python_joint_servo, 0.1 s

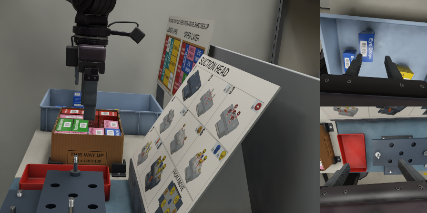R joints 110 73 -117 114 -80 2 129, 407 -346 221, 0 0 -100, 0 -100 0, 110. L joints 100 69 -124 94 -65 2 20, 444 419 134, 0 0 -100, 100 -7 0, 50. Torso joints 829. Base. Camera 354 -1150 409, 23 95 -22, 97 -22 9
right.servo_j([1.913, 1.277, -2.049, 1.984, -1.392, 0.027, 2.258])
right.gripper.move(0.110)
left.servo_j([1.745, 1.204, -2.168, 1.639, -1.129, 0.028, 0.356])
left.gripper.move(0.050)
torso.move(0.829)
base.move(0.000, 0.000, 0.000)

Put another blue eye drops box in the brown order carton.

right.servo_j([1.907, 1.261, -2.051, 1.967, -1.387, 0.033, 2.256])
left.servo_j([1.738, 1.188, -2.168, 1.619, -1.124, 0.038, 0.354])
base.move(-0.007, -0.008, 0.043)
